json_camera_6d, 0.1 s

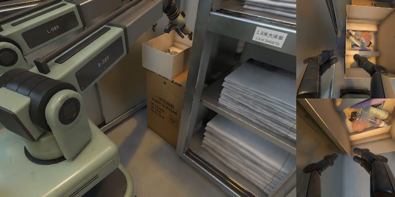R 206 -335 1018, 55 43 72, -48 -54 69, 38, tips 0 -28 146, 12 27 146, -12 27 146. L 12 -397 1080, 35 47 81, 71 42 -56, 38, tips 0 28 146, 12 -27 146, -12 -27 146. Camera 1133, 0 -77 -64
{"right": {"position": [0.206, -0.335, 1.018], "rotation": [-0.684, 0.724, 0.092, -0.482, -0.542, 0.689], "gripper": 0.038, "thumb": [0.000, -0.028, 0.146], "index": [0.012, 0.027, 0.146], "middle": [-0.012, 0.027, 0.146]}, "left": {"position": [0.012, -0.397, 1.080], "rotation": [0.605, -0.774, 0.186, 0.714, 0.423, -0.559], "gripper": 0.038, "thumb": [0.000, 0.028, 0.146], "index": [0.012, -0.027, 0.146], "middle": [-0.012, -0.027, 0.146]}}

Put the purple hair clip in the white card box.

{"right": {"position": [0.223, -0.327, 1.016], "rotation": [-0.534, 0.845, -0.040, -0.574, -0.327, 0.751], "gripper": 0.038, "thumb": [0.000, -0.029, 0.147], "index": [0.012, 0.027, 0.146], "middle": [-0.012, 0.027, 0.146]}, "left": {"position": [0.035, -0.397, 1.107], "rotation": [0.582, -0.799, 0.150, 0.719, 0.419, -0.555], "gripper": 0.038, "thumb": [0.000, 0.028, 0.145], "index": [0.012, -0.027, 0.146], "middle": [-0.012, -0.027, 0.146]}}
